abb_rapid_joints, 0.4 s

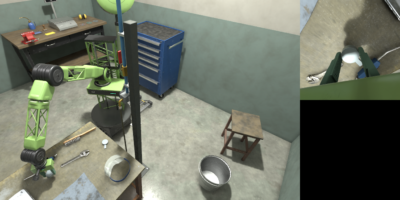R joints 5 55 84 0 40 -29, 983 -73 644, 0 0 -100, 41 -91 0, 47. Torso joints 471. Base. Camera 1406 623 1744, -75 -7 -66, -11 99 1
MoveAbsJ [4.5,55.2,84.5,0.0,40.4,-28.6], vmax, fine, tool0;
g_MoveTo 46.7;
Set_torso [471.5];
Set_base [0.0,0.0,0.0];

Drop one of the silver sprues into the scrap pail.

MoveAbsJ [4.6,47.5,92.6,0.0,40.0,-28.7], vmax, fine, tool0;
g_MoveTo 33.0;
Set_base [-0.2,0.2,0.0];
